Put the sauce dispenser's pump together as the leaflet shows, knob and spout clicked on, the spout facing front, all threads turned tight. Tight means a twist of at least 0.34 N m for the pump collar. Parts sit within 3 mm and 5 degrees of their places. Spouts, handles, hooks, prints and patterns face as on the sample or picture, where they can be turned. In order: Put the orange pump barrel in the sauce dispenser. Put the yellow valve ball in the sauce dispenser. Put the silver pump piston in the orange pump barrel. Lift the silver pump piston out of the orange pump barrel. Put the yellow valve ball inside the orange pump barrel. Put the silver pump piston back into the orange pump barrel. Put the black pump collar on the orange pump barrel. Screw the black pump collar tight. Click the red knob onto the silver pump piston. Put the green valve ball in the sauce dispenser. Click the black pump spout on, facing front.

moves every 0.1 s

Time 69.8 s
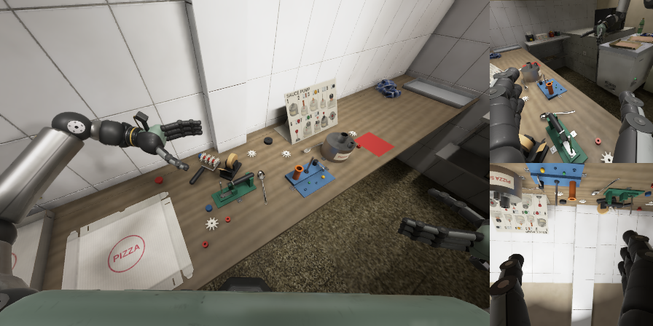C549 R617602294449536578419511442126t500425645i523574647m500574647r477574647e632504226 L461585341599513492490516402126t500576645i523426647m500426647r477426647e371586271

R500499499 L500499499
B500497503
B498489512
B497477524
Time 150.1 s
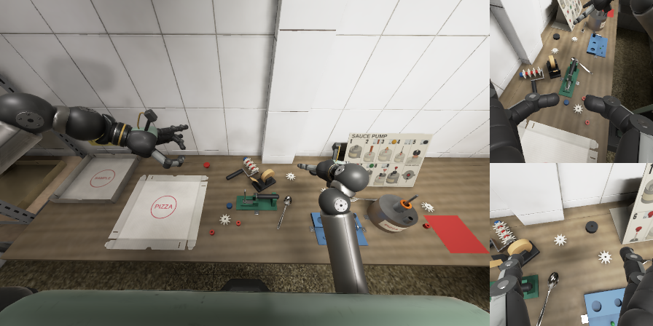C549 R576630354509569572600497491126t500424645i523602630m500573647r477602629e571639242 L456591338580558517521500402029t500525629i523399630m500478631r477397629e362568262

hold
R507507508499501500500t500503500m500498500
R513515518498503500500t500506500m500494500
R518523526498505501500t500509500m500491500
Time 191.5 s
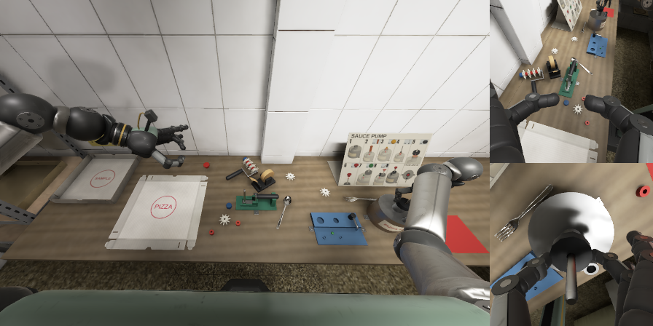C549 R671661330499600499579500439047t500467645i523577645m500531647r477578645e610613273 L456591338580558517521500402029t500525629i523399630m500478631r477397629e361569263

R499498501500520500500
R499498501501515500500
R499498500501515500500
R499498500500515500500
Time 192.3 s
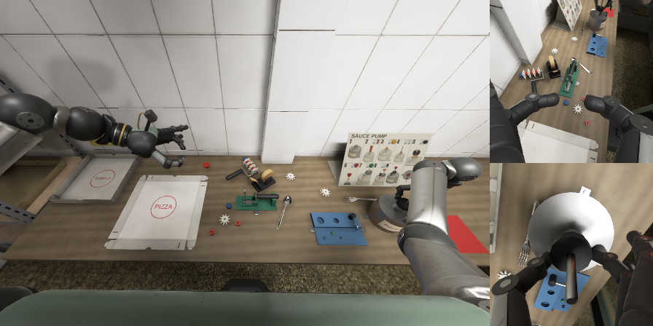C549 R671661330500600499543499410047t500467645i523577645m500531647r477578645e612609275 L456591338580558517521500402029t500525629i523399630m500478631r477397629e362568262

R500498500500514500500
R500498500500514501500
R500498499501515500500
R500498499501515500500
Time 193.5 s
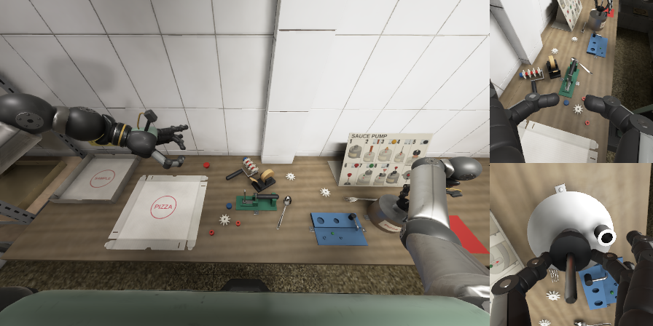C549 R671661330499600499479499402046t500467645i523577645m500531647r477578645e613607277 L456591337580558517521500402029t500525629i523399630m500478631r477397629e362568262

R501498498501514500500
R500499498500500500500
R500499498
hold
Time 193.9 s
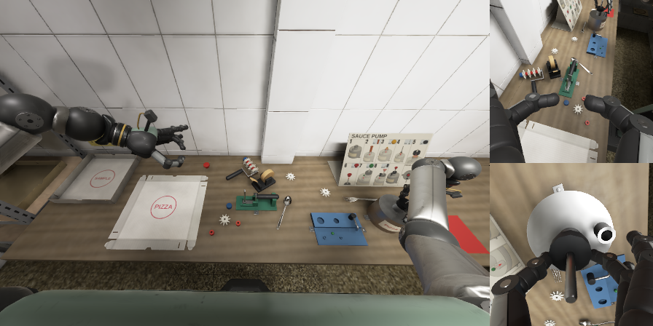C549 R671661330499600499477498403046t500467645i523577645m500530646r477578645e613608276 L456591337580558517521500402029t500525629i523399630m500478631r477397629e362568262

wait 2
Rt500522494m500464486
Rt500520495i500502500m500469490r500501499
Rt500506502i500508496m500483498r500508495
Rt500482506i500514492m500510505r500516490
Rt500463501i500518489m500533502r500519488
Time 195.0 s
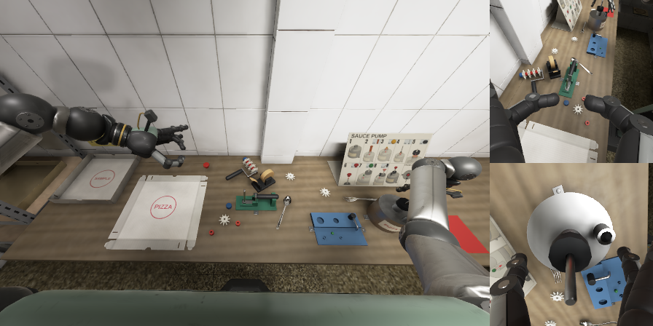C549 R671661330499600499476498403126t500427646i523601631m500571648r477600631e612608276 L456591338580558517521500402029t500525629i523399630m500478631r477397629e361568262

Rt500497499m500502499r500503498
R500492498t500502499m500497499
R500481499t500506500m500493500
R497478500503498496500t500509500m500491500
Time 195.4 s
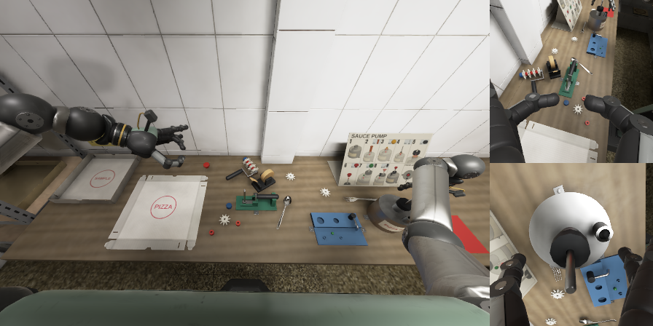C549 R671658330499600499476498403123t500429645i523600632m500569647r477603629e614607275 L456591337580558517521500402029t500525629i523399630m500478631r477397629e361568262

R492484501506495491500t500510500m500490500e498517478
R487489502507493488500t500509499m500490499e490526474
R483491503508492487500t500508499m500490499e483528475
R480493504508491487500t500506500m500490500e480526478
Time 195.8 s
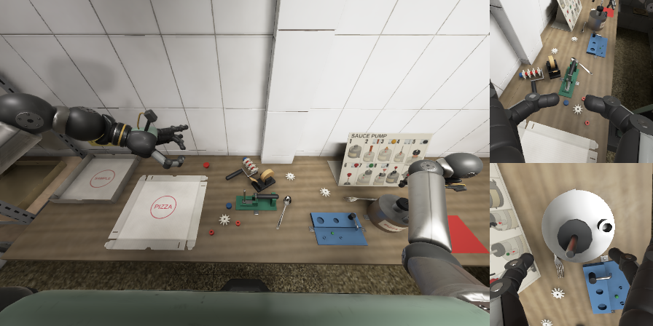C549 R666652332515598509487511402098t500440645i523600632m500556646r477603629e611617264 L456591337580558517521500402029t500525629i523399630m500478631r477397629e361568262

R480495505508491486500t500506500m500490500e480522481
R480497506507490487500t500507500m500489498
R479498506506488488500t500508500m500488493
R477498506504487488500t500509500m500489489
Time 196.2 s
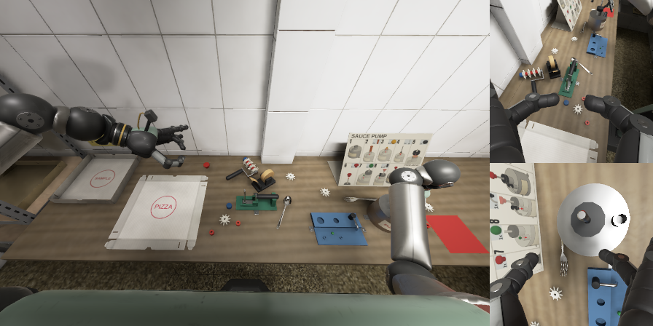C549 R658651335531592524506523403078t500447645i523600632m500542644r477603629e602626256 L456591338580558517521500402029t500525629i523399630m500478631r477397629e362568262

R476497507503486489500t500509498m500495493
R474497508501485490500t500509495m500496493
R474498508499485491500t500509492m500497495
R474499508498484493500t500509489
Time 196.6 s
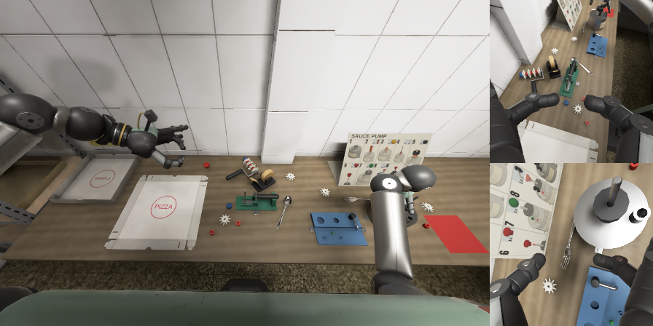C549 R648650338538587533528523407061t500456643i523600632m500535635r477603629e595631252 L456591338580558517521500402029t500525629i523399630m500478631r477397629e362568262

R474499509497483495500t500505493
R474499509496482495500t500503495
R474499509495483496500t500501496
R474499509495483497500t500502499m500497499
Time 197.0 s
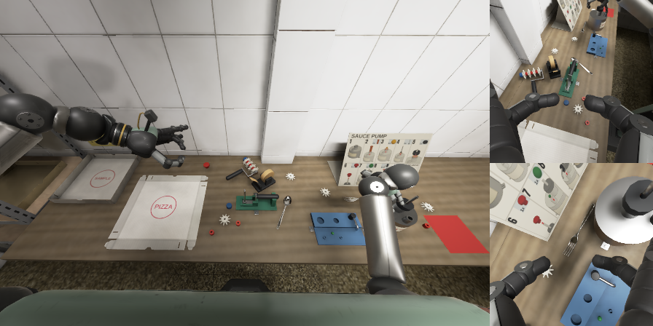C549 R635650343535585538555514418051t500465632i523600632m500533632r477603629e592633250 L456591338580558517521500402029t500525629i523399630m500478631r477397629e362568262

R474499509495483497500t500504502i500500499m500490497r500497502
R472499509496482497500t500500499i500503498m500501500r500499500
R472499509497482496500r500501499
R471499510499483496500t500499498i500503498
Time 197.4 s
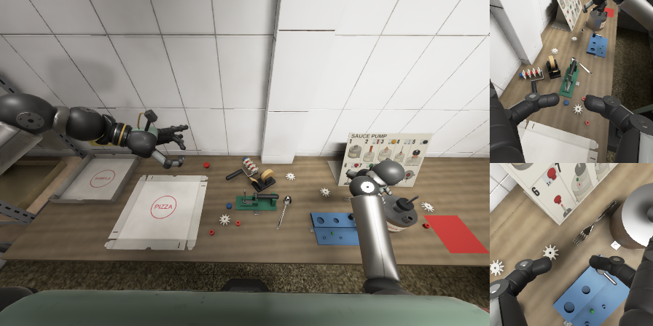C549 R623649348529586541576505435047t500466631i523600632m500531631r477601630e589634250 L456591338580558517521500402029t500525629i523399630m500478631r477397629e362568262

R472499509500485495500i500504497
R475500508501487495500i500502498
R481500506502490496500
R488500503502494498500i500501499
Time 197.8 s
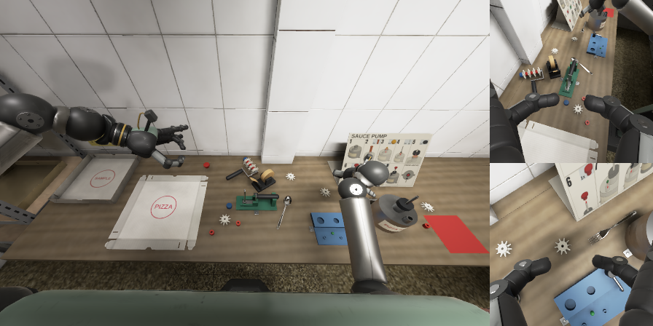C549 R612649352526584548587500451050t500466630i523601631m500533632r477603629e582636249 L456591338580558517521500402029t500525629i523399630m500478631r477397629e362568262

hold
R500500499i500503497
hold
hold
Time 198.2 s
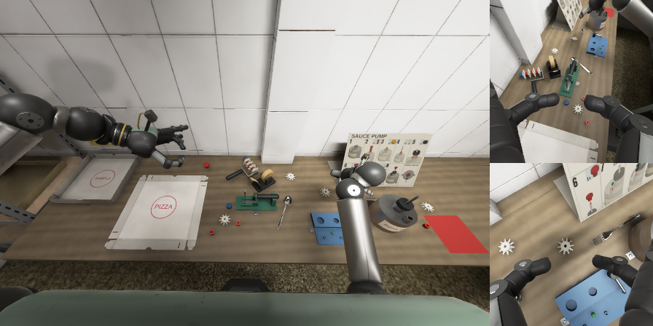C549 R610649352526583549588500453050t500466630i523601631m500533632r477603629e581636249 L456591338580558517521500402029t500525629i523399630m500478631r477397629e362568262

hold
hold
R502500498
hold
hold
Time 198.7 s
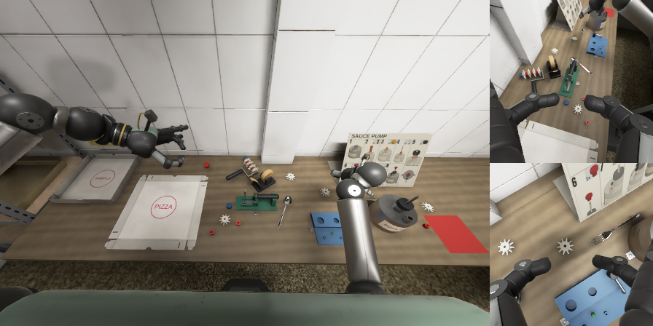C549 R611649352526583549588500453050t500466630i523601631m500533632r477603629e580637249 L456591338580558517521500402029t500525629i523399630m500478631r477397629e362568262

hold
B500503500
B501510500
B502520500
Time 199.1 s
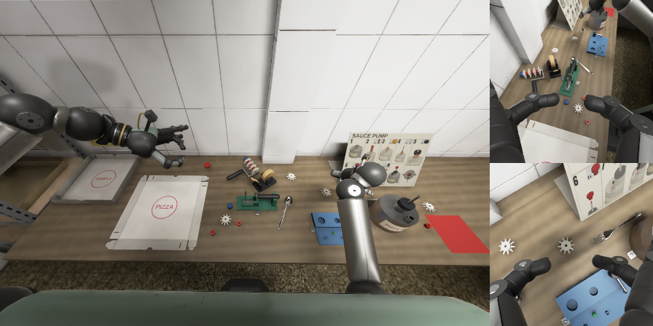C549 R610650352526583549588501453050t500466630i523601631m500533632r477603629e579637249 L455591338580558517521500402029t500525629i523399630m500478631r477397629e360568262

B503529500
B504538500
B504546500
B505553499
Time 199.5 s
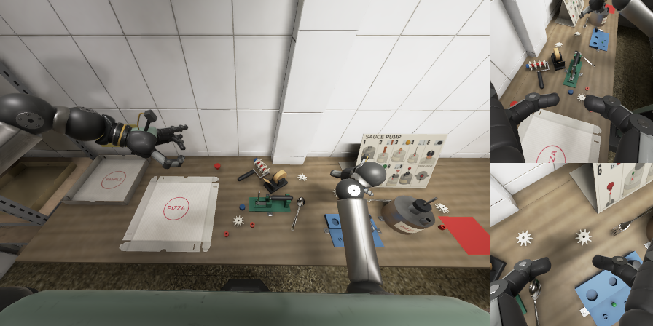C549 R610650352526583549588500453050t500466630i523601631m500533632r477603629e579637249 L455591338580558517521500402029t500525629i523399630m500478631r477397629e361568262

B506558499
B506560500
B505561500
B506563499
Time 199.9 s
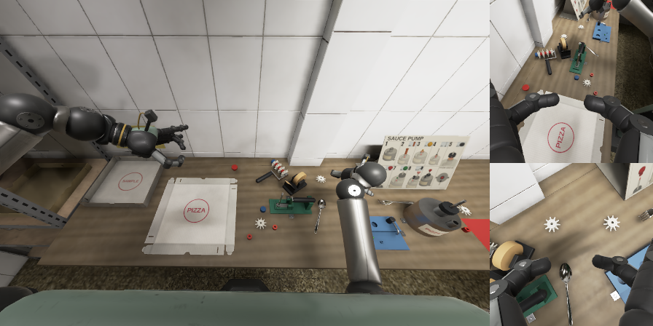C549 R611650352526583549588500453050t500466630i523601631m500533632r477603629e583637248 L456591338580558517521500402029t500525629i523399630m500478631r477397629e365568262

B506562499
B506558500
B505554500
B504548500
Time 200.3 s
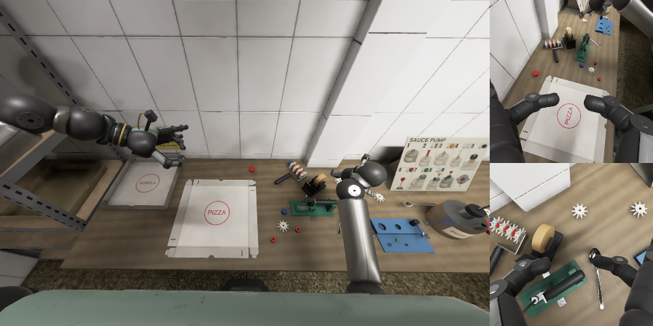C549 R611649352526583549588500453050t500466630i523601631m500533632r477603629e584637248 L456591338580558517521499402029t500525629i523399630m500478631r477397629e366568262

B504541499
B503534500
B502525500
B501514500
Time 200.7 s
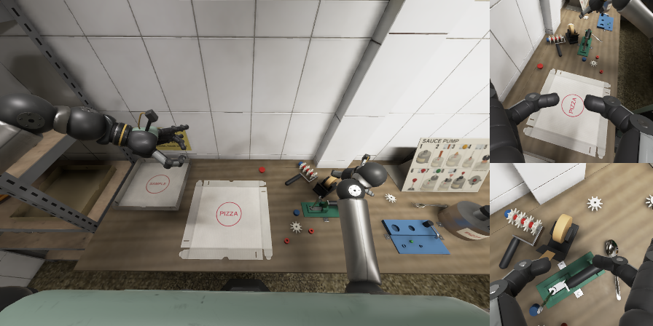C549 R612649352526583549588500453050t500466630i523601631m500533632r477603629e581637248 L457591337580558517521500402029t500525629i523399630m500478631r477397629e363569262

hold
hold
hold
hold
